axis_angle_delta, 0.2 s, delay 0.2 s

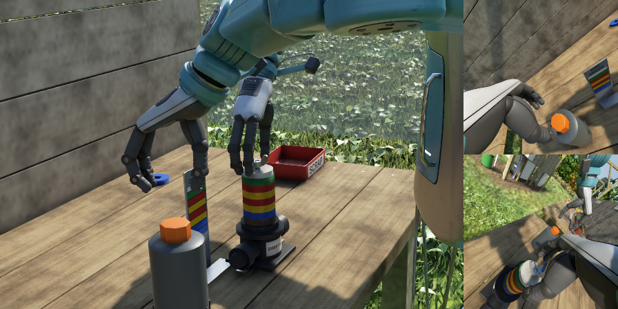R 413 0 180, 0 1 -100, 25 97 1, 69, tips 15 4 124, 21 88 126, 4 89 125. L 493 231 224, 0 0 -100, -99 14 0, 52, tips 15 -13 124, 21 -80 126, 4 -80 125. Base. Camera 262 1018 509, 18 -94 -30, -98 -17 -5

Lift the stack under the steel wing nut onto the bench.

right position: -0.3 -0.4 -4.4; rotation: 0.97 -0.22 0.08 0.2; gripper: 6.9; thumb: 0.0 0.0 0.0; index: 0.0 0.0 0.0; middle: 0.0 0.0 0.0
left position: 0.0 0.0 0.0; gripper: 5.2; thumb: 0.0 0.0 0.0; index: 0.0 0.0 0.0; middle: 0.0 0.0 0.0
